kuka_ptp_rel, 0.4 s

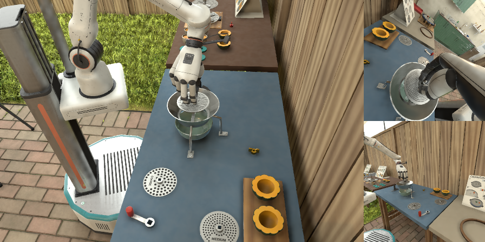R joints 21 11 111 -62 87 95, 444 -292 200, -1 1 -100, -58 -81 -1, 13, tips 21 46 177, 34 81 178, 8 81 178, -15 61 79, -31 59 72. Torso joints 497. Base. Camera 242 -1134 923, 13 70 -70, 97 -23 -6

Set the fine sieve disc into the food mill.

PTP_REL {A1 0.02, A2 3.95, A3 2.24, A4 0.84, A5 -6.01, A6 6.23}
GRIP(0.3)
